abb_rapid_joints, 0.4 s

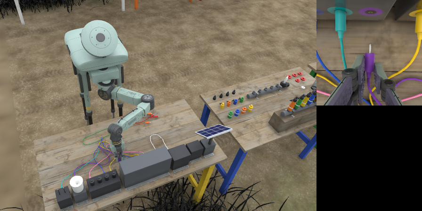R joints -42 100 82 105 -91 -90 -64, 752 -93 882, 21 0 -98, 1 -100 0, 14. Torso joints 598. Base. Camera 1718 -379 2399, -62 35 -71, 42 90 7
MoveAbsJ [-42.3,99.7,81.8,104.7,-90.8,-90.0,-63.5], vmax, fine, tool0;
g_MoveTo 13.5;
Set_torso [598.1];
Set_base [0.0,0.0,0.0];

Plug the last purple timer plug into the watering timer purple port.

MoveAbsJ [-40.2,99.3,82.3,100.4,-90.1,-90.1,-61.6], vmax, fine, tool0;
g_MoveTo 0.0;
Set_base [0.2,-0.1,0.0];
